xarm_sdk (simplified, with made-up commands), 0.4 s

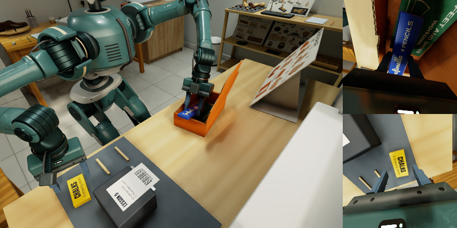R 304 -487 872, -1 0 -100, -48 -88 0, 67. L 472 -47 855, -2 -39 -92, 100 -5 0, 44. Base. Camera 678 -609 1339, -36 67 -64, 89 46 -1
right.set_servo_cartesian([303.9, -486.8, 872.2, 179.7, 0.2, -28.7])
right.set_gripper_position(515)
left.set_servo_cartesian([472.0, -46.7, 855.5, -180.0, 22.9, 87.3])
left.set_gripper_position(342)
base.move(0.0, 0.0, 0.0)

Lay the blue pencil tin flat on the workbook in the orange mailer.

left.set_servo_cartesian([473.3, -26.8, 868.7, -180.2, 18.2, 87.2])
left.set_gripper_position(252)
base.move(-0.1, -0.1, 0.0)
